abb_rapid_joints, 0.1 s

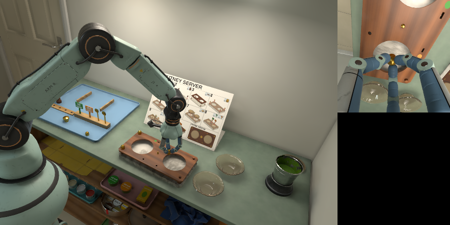R joints 42 39 93 6 44 -31, 395 -364 104, 0 1 -100, 96 -26 0, 10, tips 0 -15 146, 8 5 144, -13 6 146. Torso joints 308. Base. Camera -315 -695 831, 74 36 -56, 48 -87 7
MoveAbsJ [42.2,39.5,93.4,5.8,43.7,-30.9], vmax, fine, tool0;
g_MoveTo 10.2;
Set_thumb [0.0,-15.5,146.0];
Set_index [8.0,5.2,144.4];
Set_middle [-13.1,5.6,145.5];
Set_torso [308.0];
Set_base [0.0,0.0,0.0];

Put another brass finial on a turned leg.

MoveAbsJ [47.3,41.3,91.0,5.5,44.8,-30.8], vmax, fine, tool0;
g_MoveTo 0.0;
Set_thumb [-1.0,-0.5,138.0];
Set_index [0.0,-1.8,138.4];
Set_middle [2.9,-8.1,133.3];
Set_base [0.0,-0.2,0.0];
